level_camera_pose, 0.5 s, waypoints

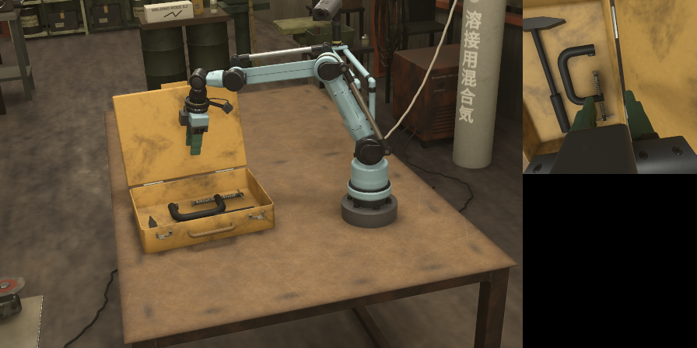R -240 715 1758, -19 97 15, -32 -20 93, 42. Camera 1752, -2 42 91, 100 6 0
R440679690481597515468480593042

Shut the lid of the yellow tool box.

R437648700465590527471463588047
